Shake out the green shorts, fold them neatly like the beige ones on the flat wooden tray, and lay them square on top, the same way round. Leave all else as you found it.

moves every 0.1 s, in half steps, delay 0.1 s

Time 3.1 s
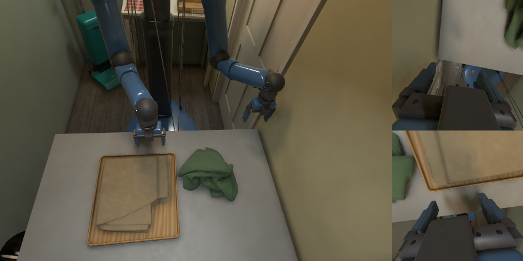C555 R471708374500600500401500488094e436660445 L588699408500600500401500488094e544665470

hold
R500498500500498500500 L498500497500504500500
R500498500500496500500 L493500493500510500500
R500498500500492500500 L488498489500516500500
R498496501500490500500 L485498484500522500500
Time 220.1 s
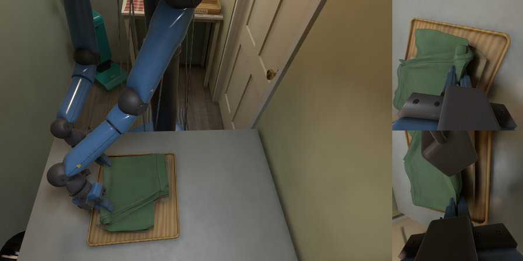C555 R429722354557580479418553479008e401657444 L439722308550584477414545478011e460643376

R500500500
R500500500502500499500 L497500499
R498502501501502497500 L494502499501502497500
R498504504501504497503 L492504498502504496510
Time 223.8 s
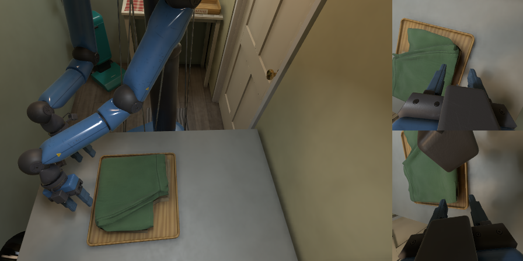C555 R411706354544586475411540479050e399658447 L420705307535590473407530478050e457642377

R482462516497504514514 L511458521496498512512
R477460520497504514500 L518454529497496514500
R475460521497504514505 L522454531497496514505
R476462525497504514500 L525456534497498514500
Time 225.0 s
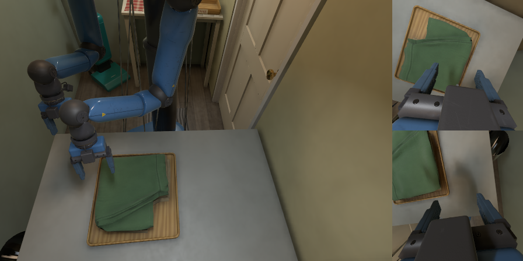C555 R396684369509593466401506492083e402660462 L436680328510593465404500472083e482658400

R479482530497508514504 L541476538495498508504
R479484530499508513500 L543478537497498507500
R479482530499508513500 L541480538497498507500
R481484529499506513500 L538482537497500507500
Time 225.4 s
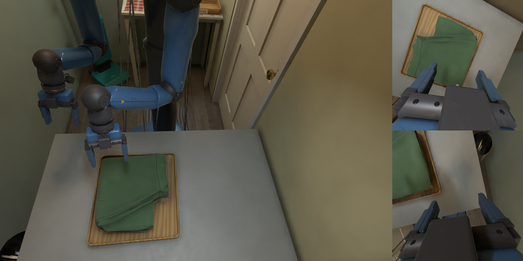C555 R391680376496593464400496499090e403660468 L445674336504593463405492471090e490660408

R483486525499506510504 L536482534497500507504
R487490520500506507500 L531486525498498504500
R489492516499504506500 L522490519499498503500
R494496509 L511496510
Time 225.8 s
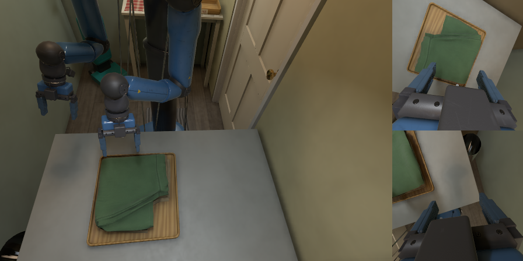C555 R387677382487592463401487504094e404660474 L454670344500592460405487470094e499660417

R497500502501500502500
L500500500
hold
hold
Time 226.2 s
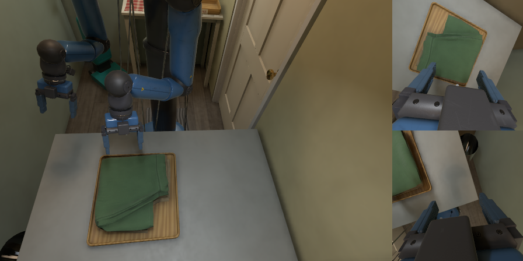C555 R386676382486592463401486504094e404660474 L454670345499592461406486470094e499660418

hold
hold
L501500502
hold
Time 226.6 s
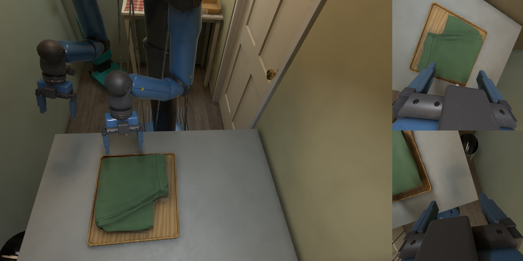C555 R386676382486592463401486504094e404660474 L454670345499592461406486470094e499660418

hold
hold
hold
hold
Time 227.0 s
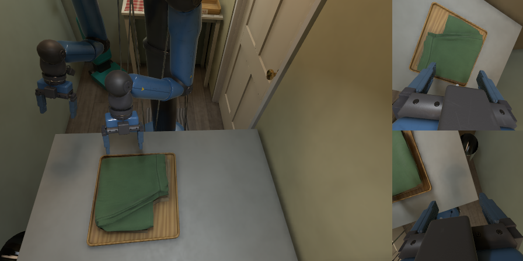C555 R386676382486592463401486504094e404660474 L455670345499592461406486470094e499660418

done
